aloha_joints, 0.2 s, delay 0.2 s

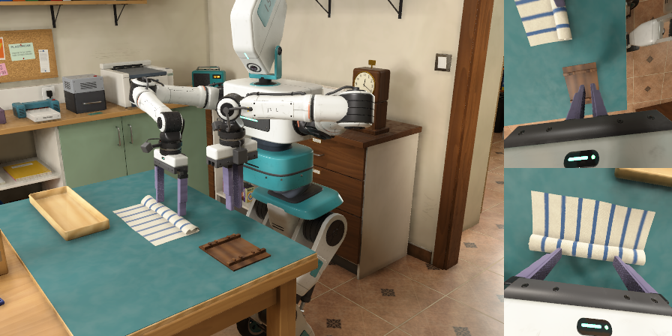R joints 101 19 -101 100 -85 80 -96, 434 -34 832, 7 0 -100, -6 -100 0, 128. L joints 121 54 -110 112 108 -89 -39, 410 251 916, 0 0 -100, -100 6 0, 14. Torso joints 255. Base. Camera 1140 1180 1414, -62 -72 -32, -76 65 -1
[2.115, 0.951, -1.924, 1.958, 1.892, -1.553, -0.678, 0.11, 1.765, 0.328, -1.764, 1.753, -1.483, 1.402, -1.680, 1.00, 0.255, 0.000, 0.000, 0.000]

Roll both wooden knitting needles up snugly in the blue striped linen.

[2.114, 0.950, -1.924, 1.957, 1.892, -1.553, -0.678, 0.11, 1.733, 0.314, -1.777, 1.672, -1.501, 1.390, -1.738, 1.00, 0.255, 0.000, 0.000, 0.000]
